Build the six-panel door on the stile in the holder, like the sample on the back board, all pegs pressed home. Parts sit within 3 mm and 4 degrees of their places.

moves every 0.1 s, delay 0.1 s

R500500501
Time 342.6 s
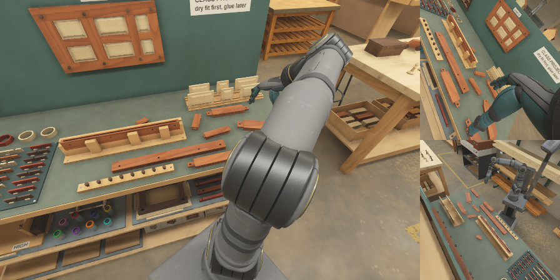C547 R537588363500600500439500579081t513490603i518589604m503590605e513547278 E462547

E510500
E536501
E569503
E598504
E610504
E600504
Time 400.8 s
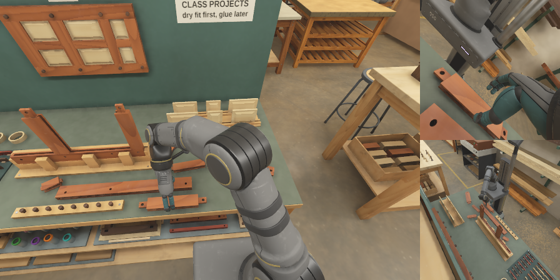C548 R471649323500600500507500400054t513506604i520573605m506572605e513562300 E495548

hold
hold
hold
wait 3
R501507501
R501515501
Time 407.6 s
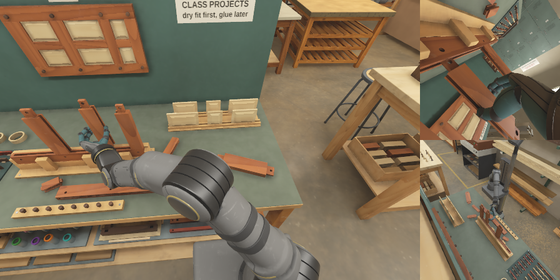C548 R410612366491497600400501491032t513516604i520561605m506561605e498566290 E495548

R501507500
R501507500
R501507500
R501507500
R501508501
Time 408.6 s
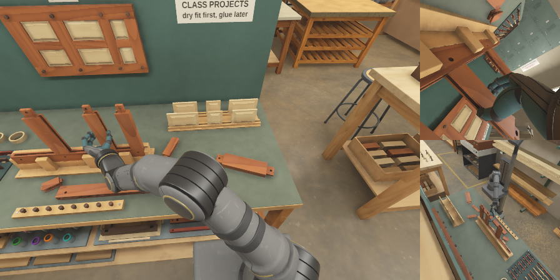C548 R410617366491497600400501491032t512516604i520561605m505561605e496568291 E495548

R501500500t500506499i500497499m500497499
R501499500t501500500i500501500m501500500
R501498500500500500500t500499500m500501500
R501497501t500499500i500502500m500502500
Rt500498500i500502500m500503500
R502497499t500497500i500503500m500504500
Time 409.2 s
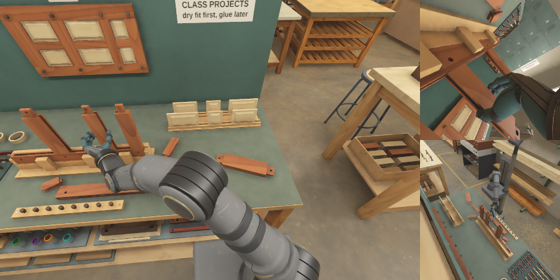C548 R410617366491497600400501491037t512514604i520563605m505563605e496568291 E495548

R502498491t500491500i500509500m500509500
R506498482499500501500t501504500i500497500m500497500
R518494476496501504500i500495500m500495500
R534489476491502508500t500506500i500495500m500495500
R552483482486503512500t500505500i500496500m500495500
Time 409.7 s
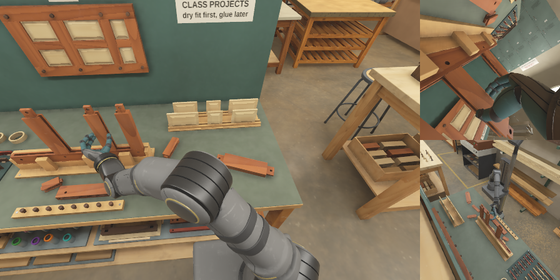C548 R416615359491501600400496491035t513516605i520563605m505563605e499563287 E495548

R564479491483504515500i500498500m500498500
R572476498480505517500t500501500i500498500m500498500
R575476503479506518500t500503500i500498500m500498500
R578477511476509519500t500508498i499495499m500496499
R580479520474511519500t500501500i500499500m500499500
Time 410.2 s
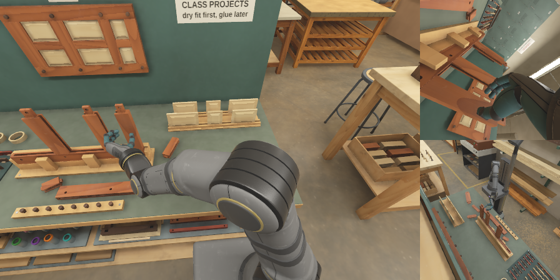C548 R441607357495524597403474501026t513520604i520559605m505559605e520550279 E495548

R579483533471515519500i500501500m500501500
R576488544470518518500
R570494556469521516500
R564499564469523514500
R560504569471524513500
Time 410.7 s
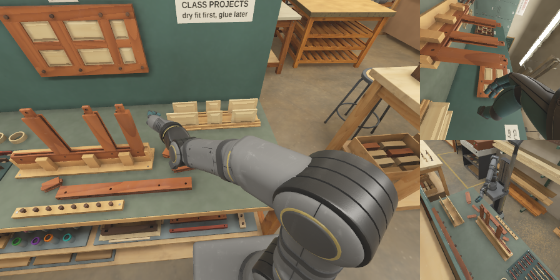C548 R472604376508563577418460541028t513519605i520560605m505560605e532547274 E495548

R558507570474523513500
R559510568478521513500
R560511565481520513500
R562513562484519513500
R562514560487518514500
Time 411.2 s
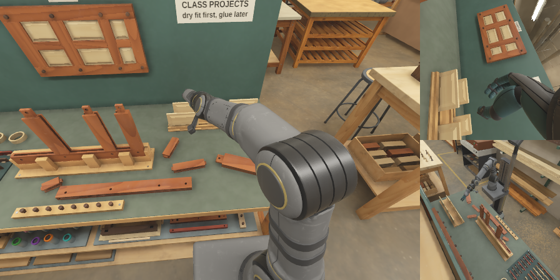C548 R496609401513584552442464573028t513519605i520560605m505560605e529550287 E495548

R564515558490518514500
R567516558492518515500
R568516557493518515500e510527545
R568517555494518515500e510532546
R564516552495517514500e508535543
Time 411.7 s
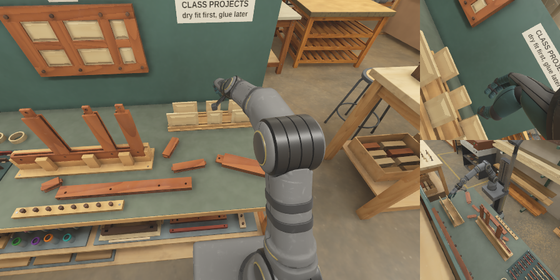C548 R522616423506592540469464588028t513519605i520560605m505560605e532559305 E495548

R559515547496515513500e509538541
R553514542496513512500e510540538
R547516537497512510500
R537523529498510508500
R526529521499507505500
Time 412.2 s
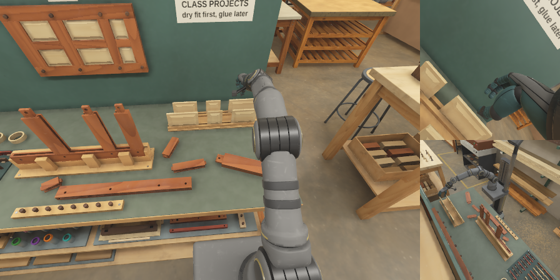C548 R540622437499594534489466593028t513519605i520560605m505560605e536575320 E495548

R515528513499504503500
R507522506
R503513502
hold
hold
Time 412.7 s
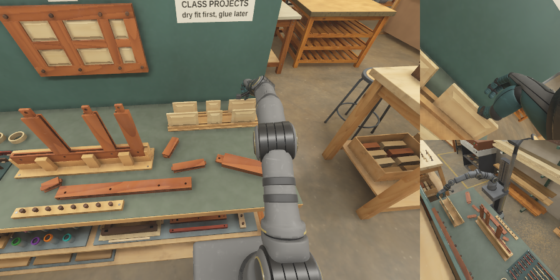C548 R543630440498594534493466594028t513519605i520560605m505560605e538581324 E495548

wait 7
R500500500
hold
hold
R500507500
R500515500
R501524500
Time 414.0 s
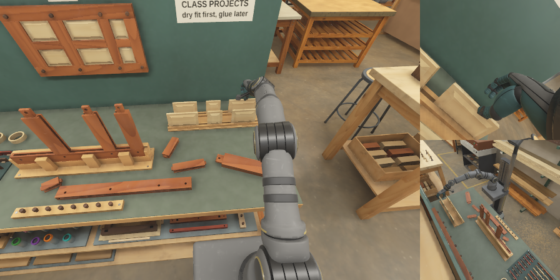C548 R543631440498594534493466594028t513519605i520560605m505560605e539581324 E495548

R501529500
R501527500
R500523500
R500514500501501500500
R500507500
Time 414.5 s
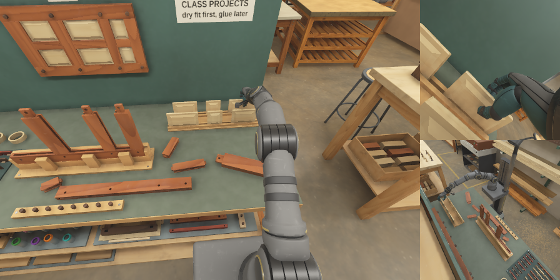C548 R543642440498594534493466594028t513519605i520560605m505560605e541584325 E495548

hold
Rt500503500i500497500m500497500
Rt500506500i500495500m500495500
hold
Rt500505500i500495500m500495500
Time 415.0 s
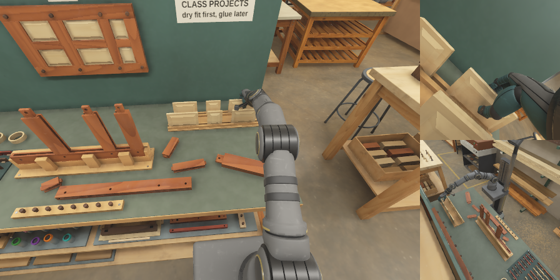C548 R543643440498594534494465594021t513523605i520556605m505556605e541584325 E495548

Rt500505500i500495500m500495500
Rt500505500i500495500m500495500
Rt500500499m500499500
Rt500506498i500498499m500498499
Rt501511496i499496498m500496498
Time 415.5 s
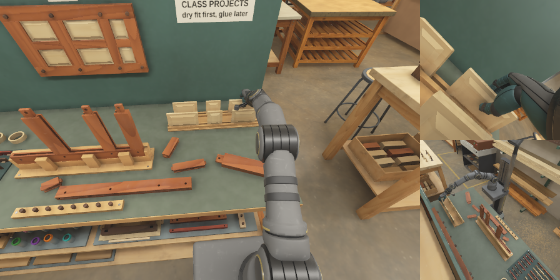C548 R543643440498594534494466594013t513526604i520552605m506552605e541584325 E495548

Rt501515495i499495498m499494497
Ri499494498
Rt501513496
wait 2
R500490500
R500480499
R496463495500499501500
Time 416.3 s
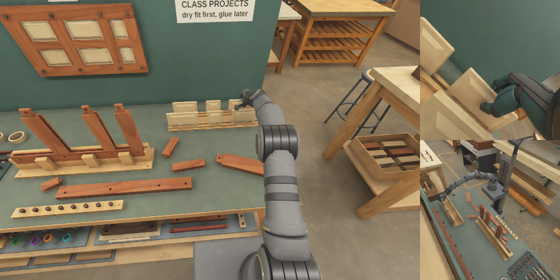C548 R543642440498594534494466594012t513527604i520551605m505552605e540584325 E495548

R492449488499497502500
R484440476497495503500
R476436465495492504500
R469435456494491504500
R466435452494491504500
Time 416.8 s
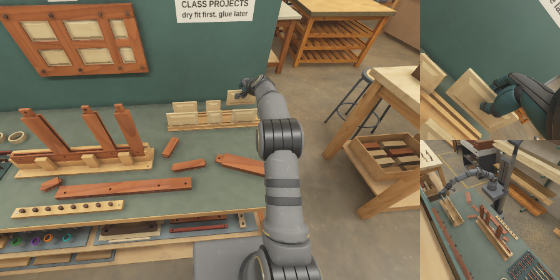C548 R538622433493595531489468594011t513528604i520551605m505551605e537569316 E495548

R465435451494493504500
R464435451494495503500
R464435451
R463435451495499500500
R462435452496502498500
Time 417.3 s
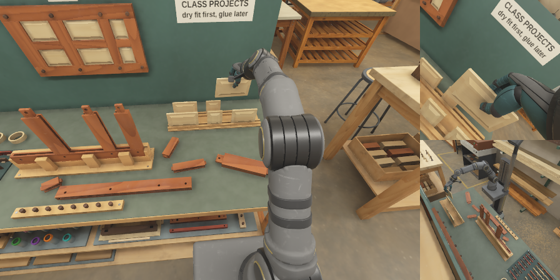C548 R522594412487596524483474595011t513528604i520551605m505551605e532555298 E495548

R461435453496504497500
R460436454497507495500
R460437456497508494500
R465445462498508494500
R470454469498507495500
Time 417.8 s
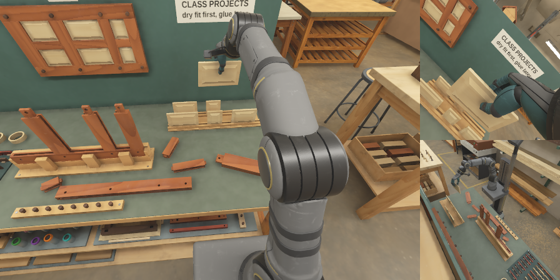C548 R507572396494598520488479597011t513528604i520551605m505551605e529550286 E495548

R479467478499505496500
R486478486499504498500
R493488492
hold
R500498499500500500500
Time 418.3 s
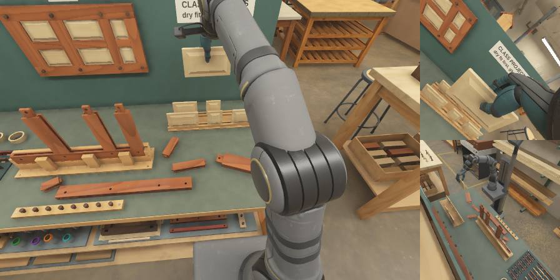C548 R500561388499598519494481598011t513528604i520551605m505551605e527550285 E495548

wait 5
R501500501
hold
hold
B500502500
B499508500
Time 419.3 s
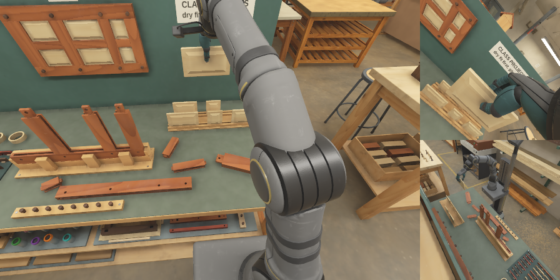C548 R500561388499598519493481598011t513528604i520551605m505551605e527550285 E495548

B498517500
B496528500
B495537500
B494545500
B494552500
